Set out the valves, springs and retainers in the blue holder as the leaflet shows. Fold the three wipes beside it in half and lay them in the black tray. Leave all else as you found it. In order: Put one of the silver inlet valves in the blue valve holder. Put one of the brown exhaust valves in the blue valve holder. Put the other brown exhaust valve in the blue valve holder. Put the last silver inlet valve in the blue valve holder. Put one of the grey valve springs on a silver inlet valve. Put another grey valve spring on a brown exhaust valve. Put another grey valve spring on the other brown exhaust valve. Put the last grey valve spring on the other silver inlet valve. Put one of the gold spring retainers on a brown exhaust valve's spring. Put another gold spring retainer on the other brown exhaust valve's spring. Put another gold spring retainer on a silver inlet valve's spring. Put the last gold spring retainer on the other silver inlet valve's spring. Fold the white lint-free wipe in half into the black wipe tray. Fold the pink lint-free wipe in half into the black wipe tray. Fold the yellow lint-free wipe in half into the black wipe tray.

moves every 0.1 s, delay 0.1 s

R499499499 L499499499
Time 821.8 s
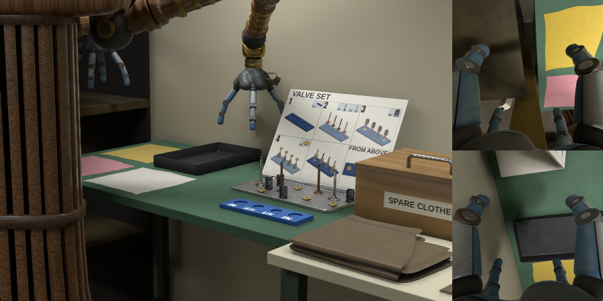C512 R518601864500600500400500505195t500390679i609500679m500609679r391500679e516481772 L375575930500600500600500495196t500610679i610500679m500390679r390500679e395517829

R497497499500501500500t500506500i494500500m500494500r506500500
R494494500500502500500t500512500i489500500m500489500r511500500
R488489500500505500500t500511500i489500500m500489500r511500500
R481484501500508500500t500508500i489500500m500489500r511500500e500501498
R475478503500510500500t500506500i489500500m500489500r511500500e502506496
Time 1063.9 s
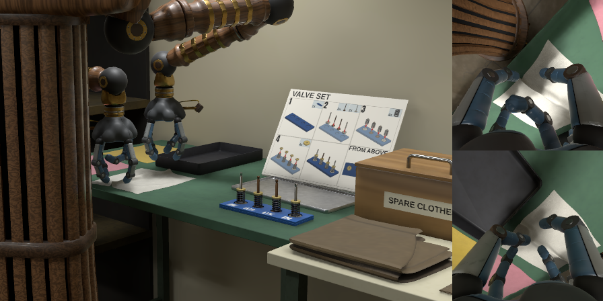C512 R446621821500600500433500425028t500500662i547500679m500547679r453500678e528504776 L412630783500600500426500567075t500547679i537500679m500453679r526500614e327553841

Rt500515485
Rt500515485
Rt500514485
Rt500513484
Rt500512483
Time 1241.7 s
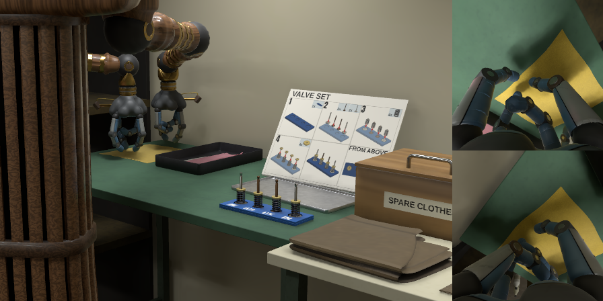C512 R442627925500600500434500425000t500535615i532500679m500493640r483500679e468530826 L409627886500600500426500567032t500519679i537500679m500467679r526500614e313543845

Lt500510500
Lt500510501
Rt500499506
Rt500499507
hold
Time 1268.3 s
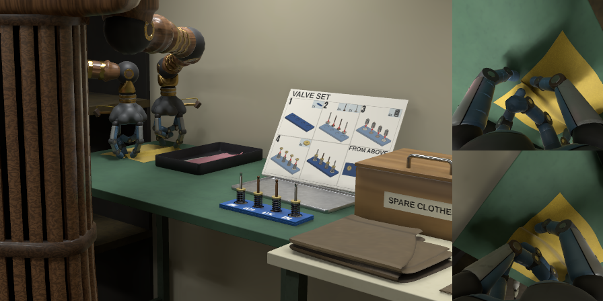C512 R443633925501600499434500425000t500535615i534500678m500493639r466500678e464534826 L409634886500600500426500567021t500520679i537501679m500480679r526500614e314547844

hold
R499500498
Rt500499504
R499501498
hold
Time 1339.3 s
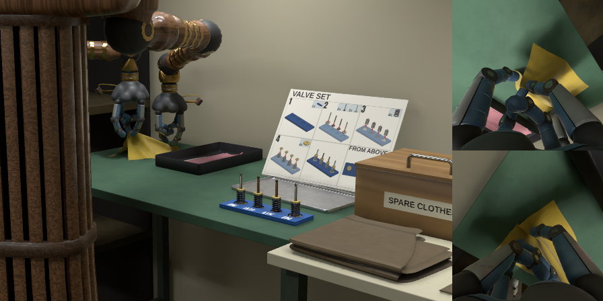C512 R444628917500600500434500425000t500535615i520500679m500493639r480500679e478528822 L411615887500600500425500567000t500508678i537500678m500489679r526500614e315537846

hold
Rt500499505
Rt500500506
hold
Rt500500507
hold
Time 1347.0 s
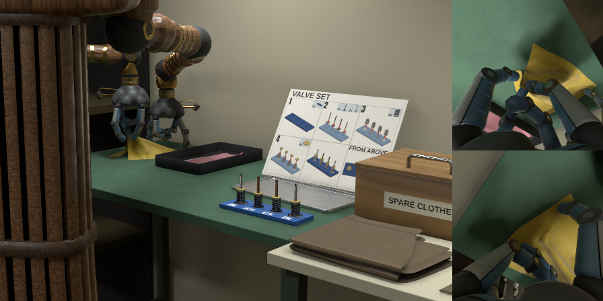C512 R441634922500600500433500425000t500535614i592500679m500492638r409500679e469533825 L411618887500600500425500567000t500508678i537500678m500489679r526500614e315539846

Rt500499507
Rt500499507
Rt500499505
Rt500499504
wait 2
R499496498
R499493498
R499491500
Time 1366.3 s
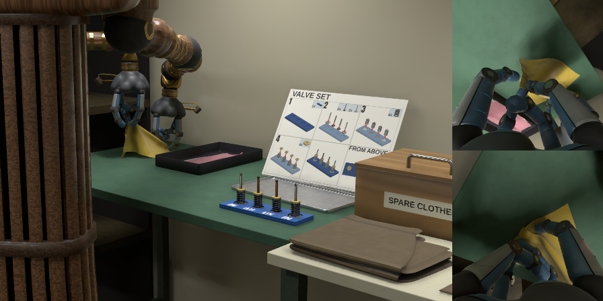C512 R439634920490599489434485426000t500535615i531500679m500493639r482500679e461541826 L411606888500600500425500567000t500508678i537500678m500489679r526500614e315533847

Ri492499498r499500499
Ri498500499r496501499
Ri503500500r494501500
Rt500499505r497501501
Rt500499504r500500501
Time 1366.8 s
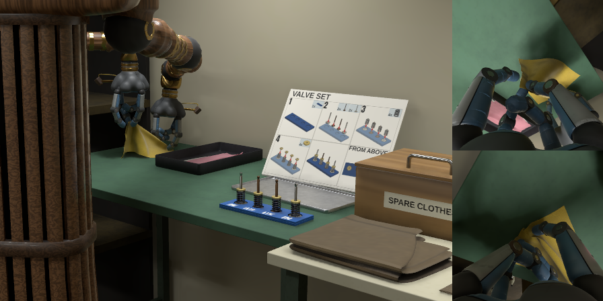C512 R439634920490599489434485426000t500535615i528500678m500493640r479500678e462541826 L411606888500600500425500567000t500508678i537500678m500489679r526500614e315533846

Ri503500501
Rt500499505r502499500
Rt500499506i501500500r503499500
Rt500500507r504499500
Ri494500500r506500499
Rr506500499
Rt500499507i495500500r506500499
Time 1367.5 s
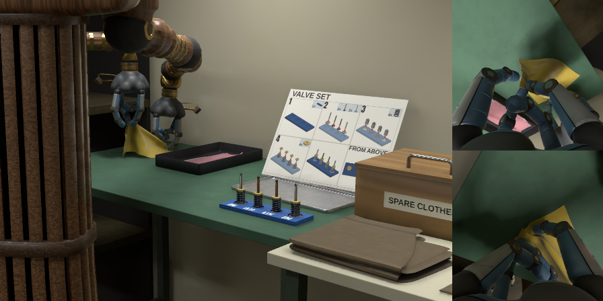C512 R438634920490599489434485426000t500535615i528500679m500493640r483500679e462541826 L411606888500600500425500567000t500508678i537500678m500489679r526500614e315533846

Rt500499505i496500500
Rt500498504i496500499r501500500
Rr499500500
Rt500499505
Rt500499506i500500499r498500500
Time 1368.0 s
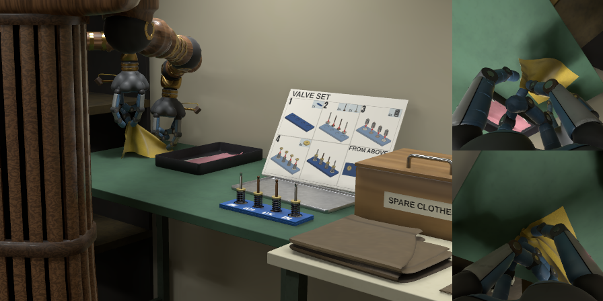C512 R439634920490599489434485426000t500535614i522500678m500493639r486500678e461541826 L411606888500600500425500567000t500508678i537500678m500489679r526500614e315533847

Rt500500507i502500500
Ri503500500
Ri502500501r499500501
Rt500499507
Rt500499505
Rt500498504i495500500
Rr498500501
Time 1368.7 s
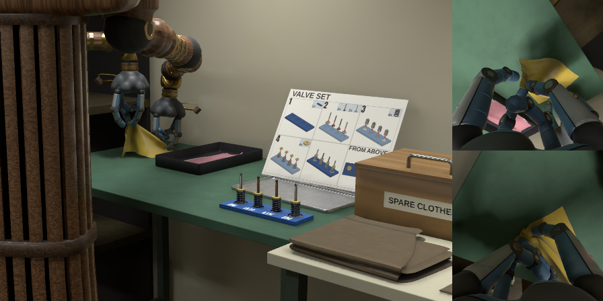C512 R439634920490599489434485426000t500535615i524500679m500493640r486500679e461541826 L411606888500600500425500567000t500508678i537500678m500489679r526500614e315533846

Rt500499505i494500500
Rt500500506i494500500r499500500
Rt500500507i496500500
hold
Ri499499498
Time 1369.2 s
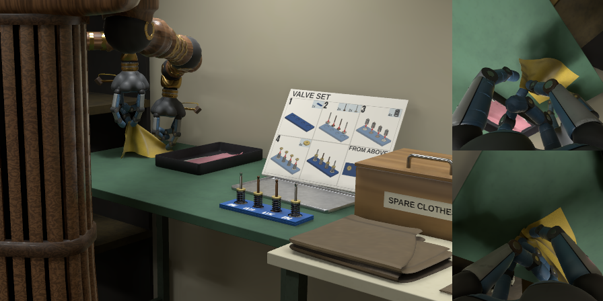C512 R439634920490599489434485426000t500535615i518500679m500493639r485500679e461541826 L411606888500600500425500567000t500508678i537500678m500489679r526500614e315533847

Rt500499507i503499499
Rt500499504
Ri503500501r500500501
hold
Rt500499505r500501501
Rt500499506r499501501
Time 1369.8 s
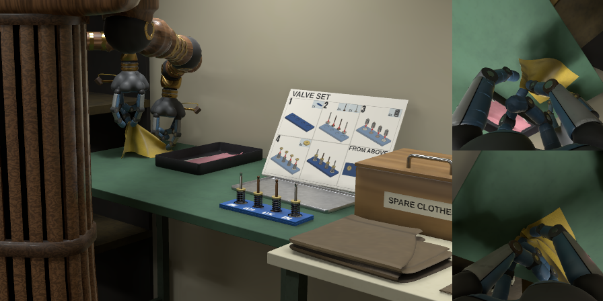C512 R439634920490599489434485426000t500535615i520499679m500493639r486500679e462541826 L411606888500600500425500567000t500508678i537500678m500489679r526500614e315533846

Rt500499507
hold
Rr498501500
R499498497r497501500
Rt500499505
R499498498t500499504r499500500
Rr501499500
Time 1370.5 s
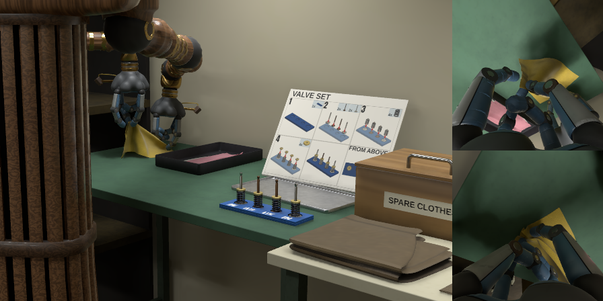C512 R439634920490599489434485426000t500535615i520499679m500493640r483501679e462541826 L411606888500600500425500567000t500508678i537500678m500489679r526500614e315533846

Rt500499505
Rt500499506
Rt500500507i494501500r504500500
hold
Ri494500499
Rt500499507i495500499
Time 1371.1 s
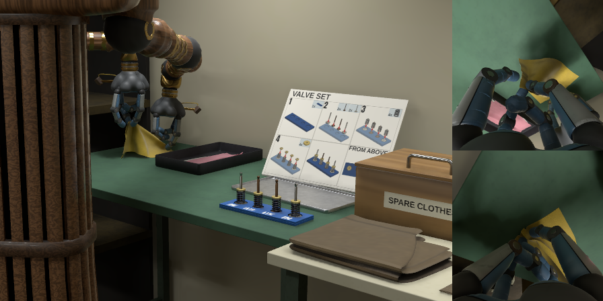C512 R438634920490599489434485426000t500535615i516500679m500493640r487500679e461541826 L411606888500600500425500567000t500508678i537500678m500489679r526500614e315533846

Rt500498505i497500500
Rt500498504
hold
Rt500499505
Rt500500506
Rt500500507
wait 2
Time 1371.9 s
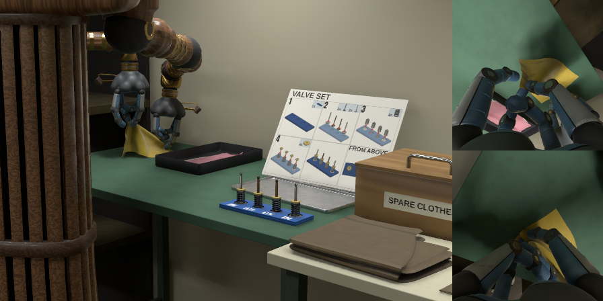C512 R439634920490599489434485426000t500535615i512500679m500493639r488500679e461541826 L411606888500600500425500567000t500508678i537500678m500489679r526500614e315533846

Rt500499507i493500497r507500497
Rt500499505
Rt500498504i494500497
hold
Rt500499505r504500497
Rt500500506
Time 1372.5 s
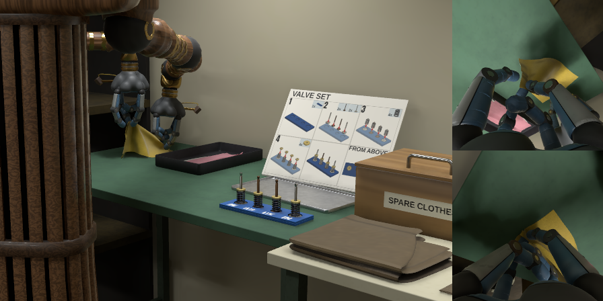C512 R439634920490599489434485426000t500535614i510500678m500493639r490500678e461541826 L411606888500600500425500567000t500508678i537500678m500489679r526500614e315533846

Rt500500507
hold
hold
Rt500499507
Rt500499505
hold
hold
hold
Rt500499506
Rt500499507
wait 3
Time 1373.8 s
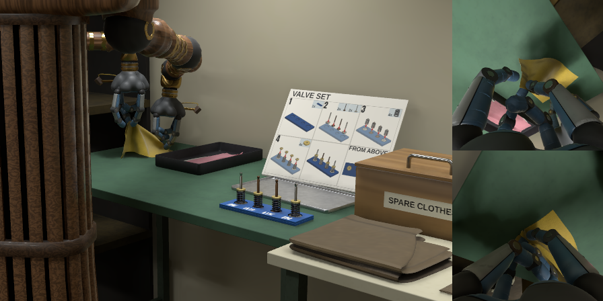C512 R439634920490599489434485426000t500535615i510500678m500493640r490500678e461541826 L411606888500600500425500567000t500508678i537500678m500489679r526500614e315533846

Rt500499505
R499497498t500499504
R500494498501500499500 L499498499
R501492499t500499505 L499497499
R502490499502500499500t500499506 L499497498
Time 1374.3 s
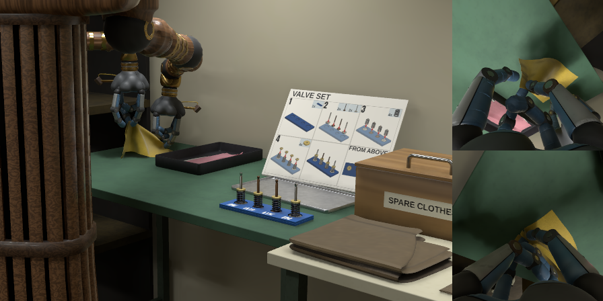C512 R439633920490599489434486426000t500535615i510500678m500493640r490500678e462541826 L411606888500600500425500567000t500508678i537500678m500489679r526500614e315533846

R501490500502500498500t500499507 L499497498
R502490500502500498500 L499497499
R501490500 L499497499
R502490500501500499500 L499497499
R501490500502500498500t500499505 L499497498
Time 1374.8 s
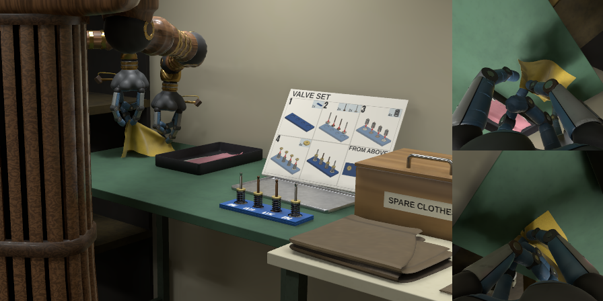C512 R440628921493599492434489426000t500535615i510500678m500493640r490500678e466538825 L411605887500600500425500567000t500508678i537500678m500489679r526500614e314532847

R501489500t500499504 L499497498
R501489499502500499500
R502489500502500499500t500499505 L499497499
R502488500501500499500t500499506
R500488500501500498500t500500507e493492502 L499497499
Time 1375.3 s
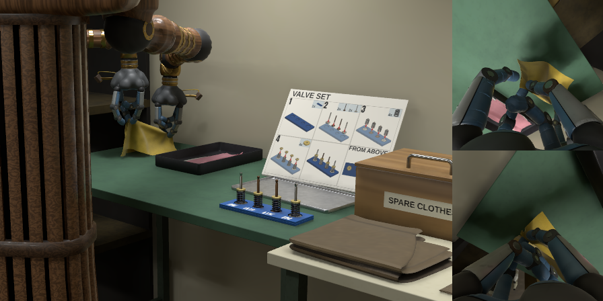C512 R442622923496600496434494426000t500535615i510500678m500493640r490500678e469535825 L411604887500600500425500567000t500508678i537500678m500489679r526500614e314532847

R500488500502500498500 L499497499
R501487500 L499497498
R501487499501500499500t500499507 L499497498
R501488499501500499500t500498505 L499497499
R501488499502500499500 L499497499
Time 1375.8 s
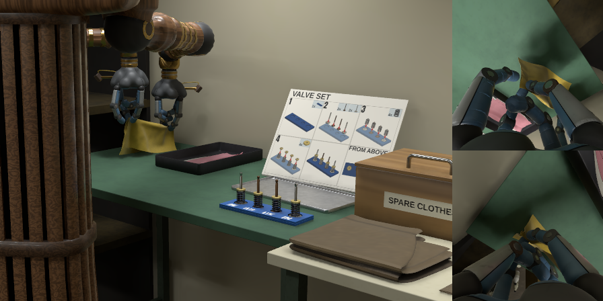C512 R443616923498600498433498425000t500535615i510500678m500493640r490500678e472530824 L411602887500600500425500567000t500508678i537500678m500489679r526500614e314531847

R501487500502500499500 L499497499
R501487500501500499500t500499505 L499497498
R500487499t500499506 L499497498
R500488499500500499500t500500507 L498497499
R500488499 L498497499
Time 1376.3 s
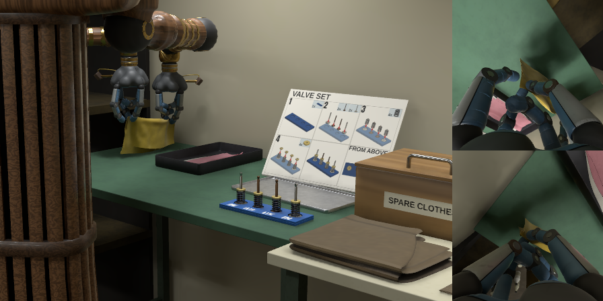C512 R444609924500600500433500425000t500535615i510500678m500493639r490500678e474526824 L411601887500600500425500567000t500508678i537500678m500489679r526500614e314530847

R499487499 L499497499
R500486499e493493502 L499497498
R500487498t500499505 L499497498
R500487498 L499497499
R500488499 L499497499
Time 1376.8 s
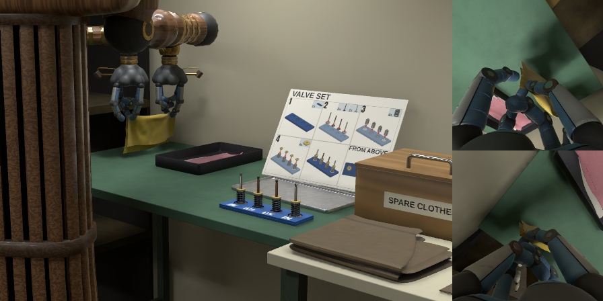C512 R444602924500600500433500425000t500535615i510500678m500493640r490500678e475522824 L411600887500600500425500567000t500508678i537500678m500489679r526500614e314530847

R500489499
R499492499t500499506 L499498499
Rt500499507
hold
R499499498
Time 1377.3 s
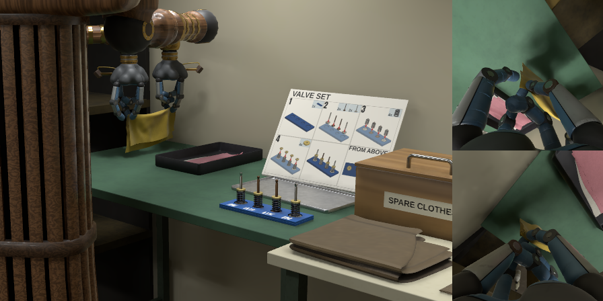C512 R444599924500600500433500425000t500535615i510500678m500493639r490500678e474521824 L411600887500600500425500567000t500508678i537500678m500489679r526500614e314530847

hold
Rt500499505
Rt500499504
hold
Rt500499505
Rt500499506
Rt500499507
R500499498 L499499498
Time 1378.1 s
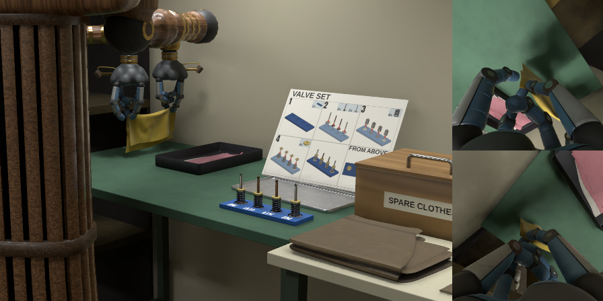C512 R444599924500600500433500425000t500535615i510500678m500493639r490500678e474521824 L411600887500600500425500567000t500508678i537500678m500489679r526500614e314530847

R502499497 L501499497
R505499495 L505499496
R510499492t500499505 L510500493
R514500490t500499504 L514500489
R519500487 L519500486e517499499
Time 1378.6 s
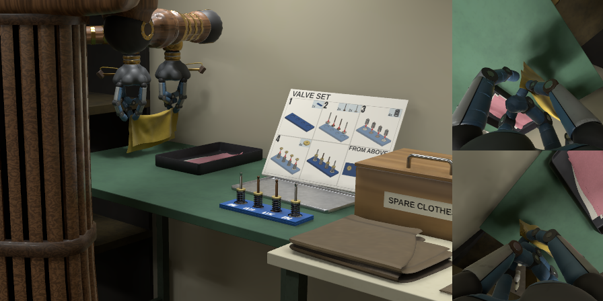C512 R449600922501600500433500425000t500535615i510500678m500493640r490500678e480521821 L415600884500600500426500567000t500508678i537500678m500489679r526500614e317530847

R522500485t500499505 L522500485
R523500485t500499506e518499490 L523500485
R523500485t500500507 L522501485
R523499486500500500500 L521500484
R522499486 L521500484e522499497
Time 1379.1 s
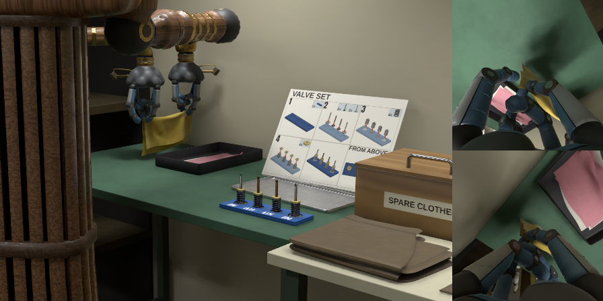C512 R461600915500600500433501425000t500535615i510500678m500493639r490500678e491520815 L427601877500600500425500567000t500508678i537500678m500489679r526500614e326530846

R520501486t500499507 L519501486
R517502487t500498505 L516502487
R514503487 L513504487
R513503487 L513503488
R513504487t500499505 L513503487
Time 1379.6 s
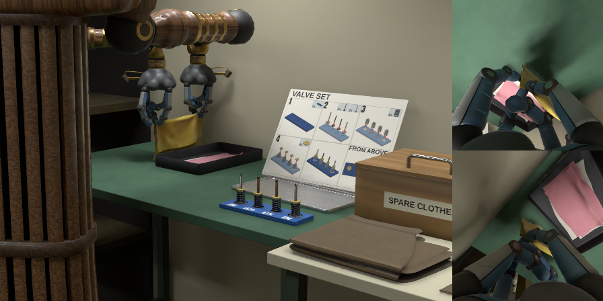C512 R471602908500600501433501425000t500535615i510500678m500493640r490500678e501520808 L437602870500600500425500567000t500508678i537500678m500489679r526500614e335531844

R513504487t500499506e509503492 L513504486
R513505487t500500507e508502493 L512506487e513504496
R512506487 L512506488e515501496
R511507488 L512507488
R511508487t500499507 L511509487
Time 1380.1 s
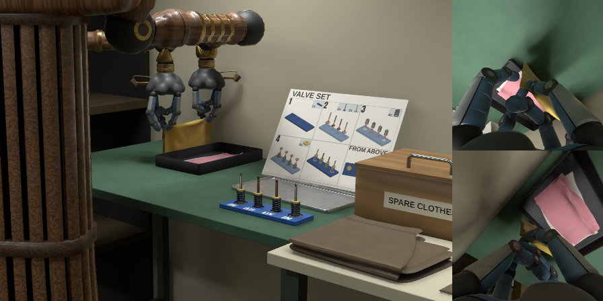C512 R480606900500600501433501425000t500535615i510500678m500493640r490500678e510522800 L445607862500600500425500567000t500508678i537500678m500489679r526500614e343533842

R512507488t500498505 L511508488
R512507488t500498504 L511507488
R512507488 L511507488
R511507488t500499506e506504493 L511507488
R510507488e505503495 L510507489
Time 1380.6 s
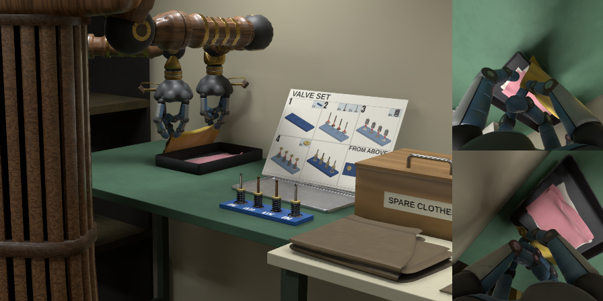C512 R486610894500600501433501425000t500535614i510500678m500493640r490500678e515524795 L452611857500600500425500567000t500508678i537500678m500489679r526500614e348535840

R511506489t500500507 L510506489
R510506489 L510506489
R511506489 L511506489
R510506489 L511507488
R510506489t500499505 L510507489e514503493
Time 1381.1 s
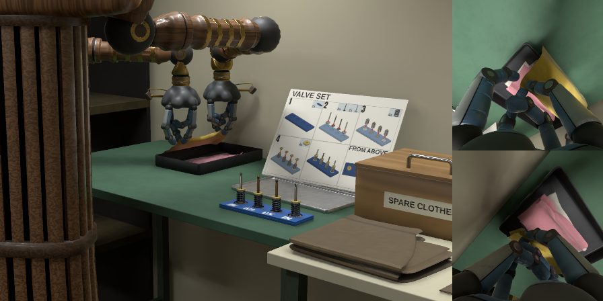C512 R493615888500600500433501425000t500535615i510500678m500493640r490500678e520526788 L459616850500600500425500567000t500508678i537500678m500489679r526500614e355539837

R509506490t500498504 L508506490e513501494
R508506491 L507505492
R507505492t500499506 L506505492
R507504492 L507505492
R507505492 L507506492
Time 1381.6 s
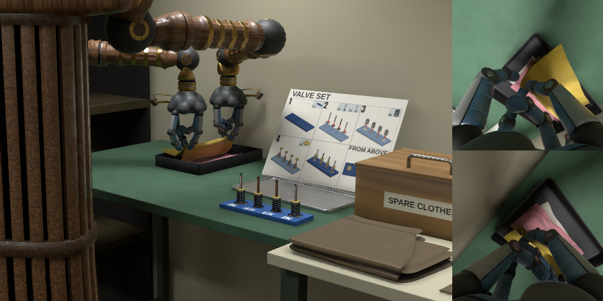C512 R498619884500600500433500425000t500535615i510500678m500493640r490500678e524527784 L464619846500600500426500567000t500508678i537500678m500489679r526500614e360540834

R507506492t500499507 L507506492
R507505492 L507506492
R506505493 L506505492
R505505494t500499505 L504504493
R504504494t500499504 L503504495
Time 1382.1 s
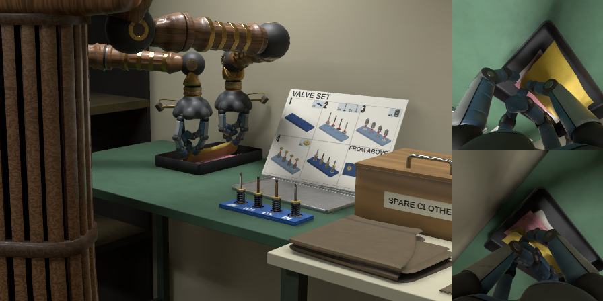C512 R502623880500600500433500425000t500535615i510500678m500493640r490500678e526530780 L468623842500600500425500567000t500508678i537500678m500489679r526500614e364542832

R504504494 L503504495
R504504495t500499505 L504505494
R504504495t500499506 L504505495
R503504495t500499507e500503499 L503504495
R503504496t500500507e499501502 L503503496
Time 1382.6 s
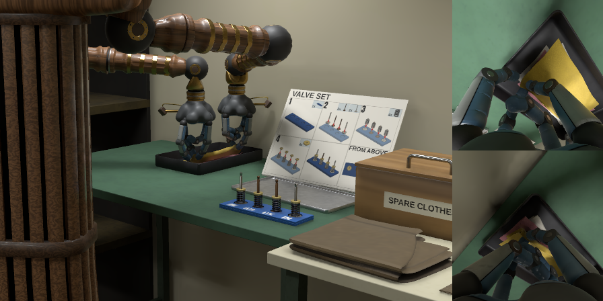C512 R505626877500600500433500425000t500535615i510500678m500493639r490500678e527531778 L471626840500600500425500567000t500508678i537500678m500489679r526500614e367543830

R502502497 L502503496
hold
R499499498t500498505
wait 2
Rt500499505
Rt500499506
Rt500500507 L499499499
R499499500
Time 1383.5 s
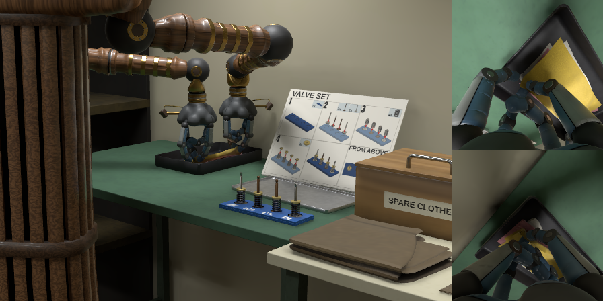C512 R506627877500600500433500425000t500535615i510500678m500493639r490500678e528531777 L471627839500600500425500567000t500508678i537500678m500489679r526500614e367544830

hold
Rt500499507
Rt500498505
Rt500498504
hold
Rt500499505
Rt500499506
Rt500500507
hold
Lt500509501m500494501
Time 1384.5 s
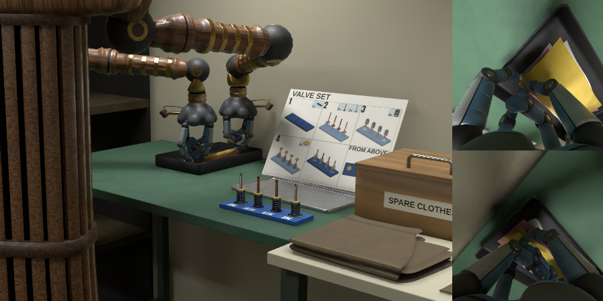C512 R506627877500600500433500425000t500535615i510500678m500493639r490500678e527531777 L471627839500600500425500567000t500508678i537500678m500489679r526500614e367544829

Rt500499507
Rt500499505 Lm500494501
Rt500498504 Lm500494501
Lm500494500
Rt500499505 Lm500494500
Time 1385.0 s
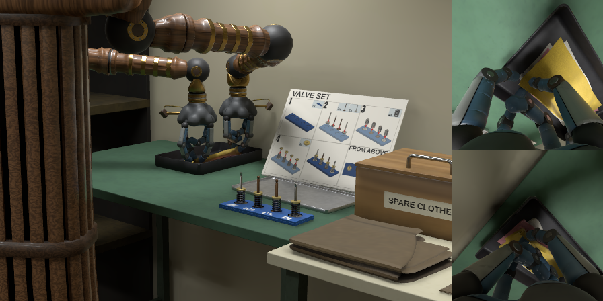C512 R506627877500600500433500425000t500535614i510500678m500493640r490500678e527531777 L471627839500600500425500567016t500517679i537500678m500481680r526500614e367544829

Rt500499506 Lm500494500
Rt500500507 Lm500494500
Lm500494500
Lm500497499
Rt500499507
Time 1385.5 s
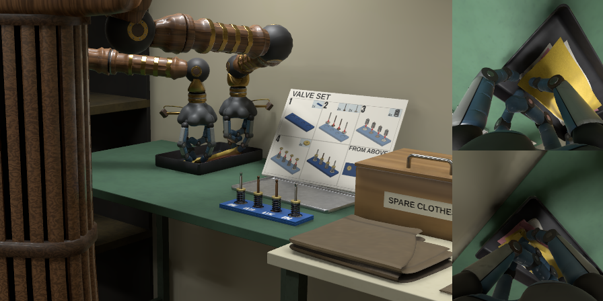C512 R506627877500600500433500425000t500535615i510500678m500493640r490500678e527531777 L471627839500600500425500567024t500517679i537500678m500473679r526500614e367544829

Rt500499505
Rt500498504
Ri506500501r494500501
Rt500499505
Rt500499506i506500501r494500501
Rt500500507i506500501r496500501
Ri506500500
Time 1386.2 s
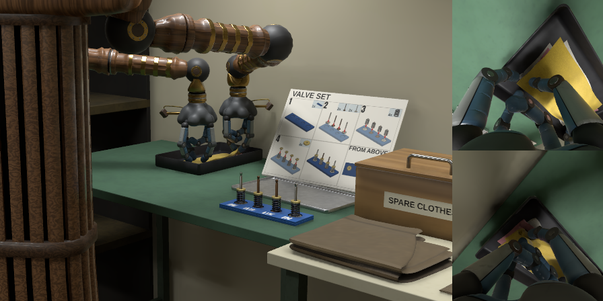C512 R506627877500600500433500425000t500535615i515500679m500493639r485500679e527531777 L471627839500600500425500567024t500517679i537500678m500473678r526500614e367544829

Ri506500500
Rt500499507i506500500
Rt500499505i506500500
Rt500498504i506500500
hold
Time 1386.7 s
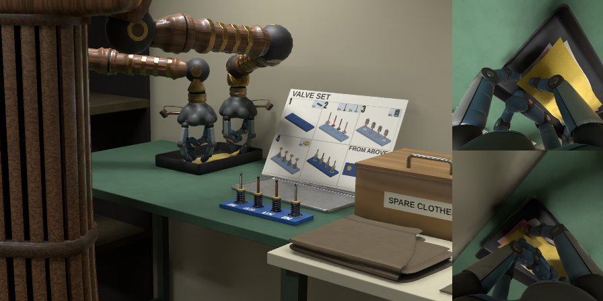C512 R506627877500600500433500425000t500535615i523500679m500493640r483500679e527531777 L471627839500600500425500567024t500517679i537500678m500473678r526500614e367544829

Rt500499505
Rt500499506
Rt500500507
hold
R501498497 L501499497
R503498495t500499507 L503499495
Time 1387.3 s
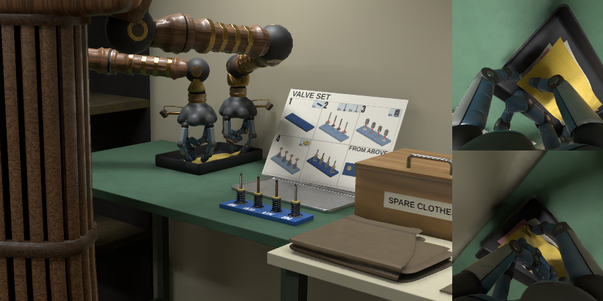C512 R506627877500600500433500425000t500535615i527500679m500493640r483500679e528531777 L472627839500600500425500567024t500517679i537500678m500473678r526500614e368544829

R504499494t500498505 L504499494
R504498495t500498504 L504498495
R503496495t500499504 L503497495e509496496
R502493496t500499505 L502493496
R500488498t500500506 L500487498
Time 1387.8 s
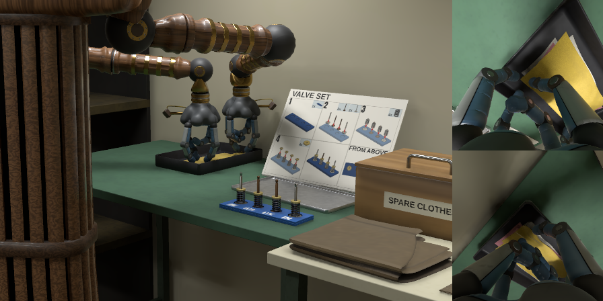C512 R509626874500600500433501425000t500534614i527500679m500493639r483500679e529531775 L474626836500600500426500567024t500517679i537500678m500473678r526500614e370543828

R499483499t500500507 L499483499
R498479500 L498480500
R497479500 L497479500
R497480500e498491505 L497479500
R498482500t500499505e498491505 L498482500
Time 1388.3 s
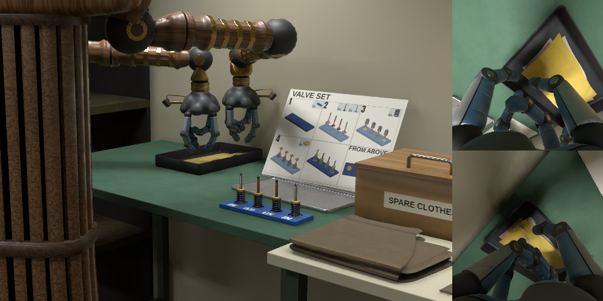C512 R508616875500600501433501425000t500535615i527500679m500493639r483500679e530525774 L474616837500600500425500567024t500517679i537500678m500473678r526500614e369538830

R498487500t500499504 L498488500
R499492500 L498493500
Rt500499505
Rt500499506
hold
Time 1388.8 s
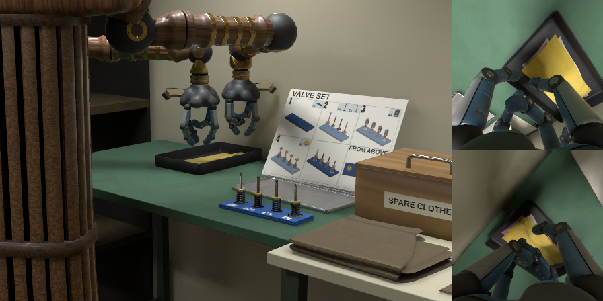C512 R508612875500600500433500425000t500535615i527500679m500493639r483500679e530523774 L474612837500600500425500567024t500517679i537500678m500473678r526500614e369536830

Rt500500507
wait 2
Rt500499505
Rt500498504
hold
R498499500t500499505
R495501503502500500500t500500506 L497497499
R491504506504500499500t500500507 L495496499
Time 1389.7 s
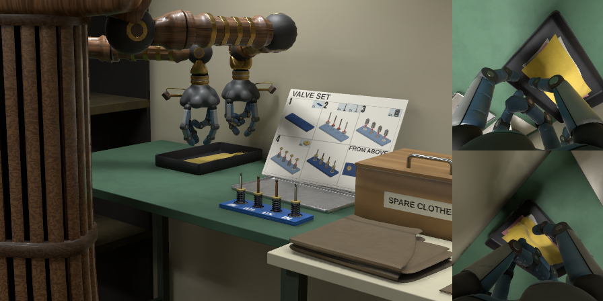C512 R507613876500600501433501425000t500535615i527500679m500493639r483500679e530523774 L473612837500600500425500567024t500517679i537500678m500473678r526500614e369536830

R487506510505500498500 L495495499
R484508513506500498500 L495494499
R484509514507499498500 L494493499e500495501
R484510514508499498500t500499505 L493493499
R483509514508500498500t500499504 L492492500
